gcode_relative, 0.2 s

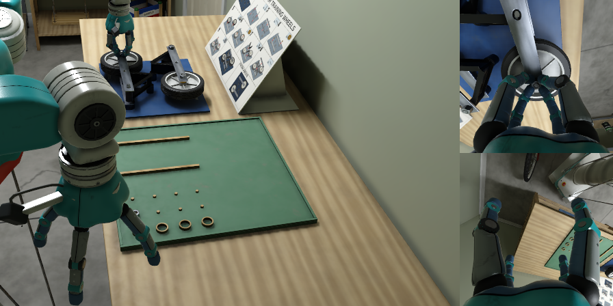R 460 -211 1175, -1 0 -100, -7 100 0, 126, tips 0 -73 123, 72 0 123, 0 72 123, -72 0 123. L 130 726 939, 0 0 -100, -53 -85 0, 12, tips 0 12 123, 13 0 123, 0 -14 123, -14 0 123. Base. Camera 666 -617 1677, -10 79 -61, 98 19 9

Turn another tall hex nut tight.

T2 G91 G1 X0.4 Y-0.2 Z0.1 A0.0 B0.0 C-1.3 S10.2
T2 M100 (thumb) 0.0 8.8 3.9
T2 M100 (index) 8.9 0.0 4.6
T2 M100 (middle) 0.0 -12.5 5.9
T2 M100 (ring) -12.7 0.0 6.1
